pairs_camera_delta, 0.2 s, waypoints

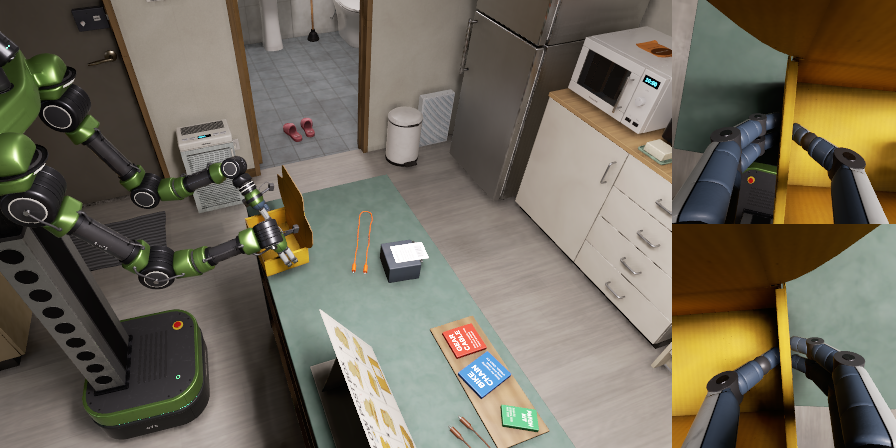R -158 116 1572, 33 58 74, 42 61 -67, 4, tips 0 -9 144, 12 13 146, -12 12 147. L -255 -26 1724, 33 58 75, 41 63 -66, 4, tips 0 12 144, 12 -9 147, -12 -9 146. Base. Camera 2064, -2 -72 -69

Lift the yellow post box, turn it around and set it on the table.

R: position x=-9 y=-23 z=-22 rotation rx=+0.1 ry=+0.2 rz=+0.2 grip=-4 thumb thumb_x=+0 thumb_y=+13 thumb_z=-7 index index_x=+0 index_y=-9 index_z=-3 middle middle_x=+0 middle_y=-14 middle_z=-6 | L: position x=-7 y=-24 z=-22 rotation rx=+0.0 ry=+0.3 rz=+0.4 grip=-4 thumb thumb_x=+0 thumb_y=-13 thumb_z=-6 index index_x=+0 index_y=+12 index_z=-5 middle middle_x=+0 middle_y=+10 middle_z=-4 | base forward=+0 left=+0 turn_left=+0.0
